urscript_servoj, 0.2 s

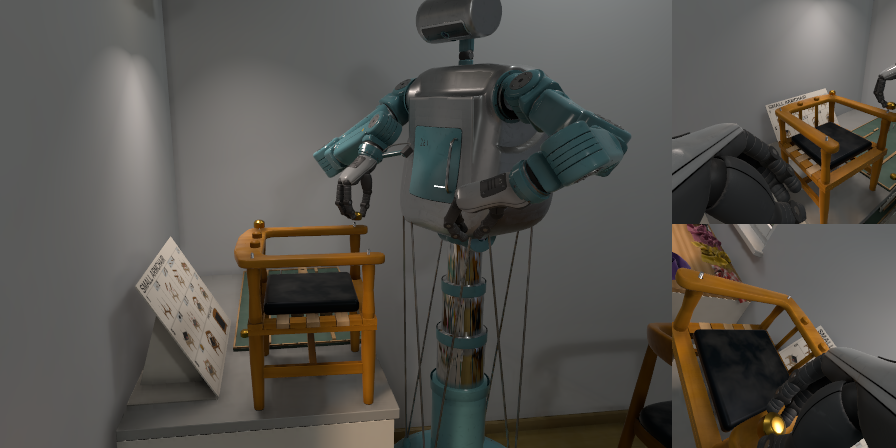R joints 57 9 -74 118 23 -107 77, 370 34 1121, -1 1 -100, 99 14 -1, 18, tips 15 26 125, 24 60 125, 6 59 125. L joints 46 64 -24 47 115 -100 -43, 404 493 1174, -29 -53 -80, -83 55 -7, 8, tips 15 -35 124, 24 -58 125, 6 -59 125. Torso joints 489. Base. Camera 996 1182 1387, -44 -87 -22, -89 45 -1
servoj([0.9893, 0.1606, -1.2970, 2.0512, 0.4078, -1.8686, 1.3380]) # right
rq_move(207) # right
set_thumb([0.015, 0.026, 0.125]) # right
set_index([0.024, 0.060, 0.125]) # right
set_middle([0.006, 0.059, 0.125]) # right
servoj([0.8058, 1.1231, -0.4206, 0.8274, 1.9992, -1.7373, -0.7586]) # left
rq_move(233) # left
set_thumb([0.015, -0.035, 0.124]) # left
set_index([0.024, -0.058, 0.125]) # left
set_middle([0.006, -0.059, 0.125]) # left
set_torso([0.489])
set_base([0.000, 0.000, 0.0000])

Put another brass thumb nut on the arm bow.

servoj([1.0012, 0.1771, -1.3131, 2.0407, 0.4200, -1.8311, 1.3544]) # right
rq_move(248) # right
set_thumb([0.015, 0.037, 0.123]) # right
set_index([0.023, 0.056, 0.124]) # right
set_middle([0.006, 0.053, 0.123]) # right
servoj([0.8049, 1.1213, -0.4214, 0.8241, 1.9983, -1.7366, -0.7619]) # left
set_torso([0.490])
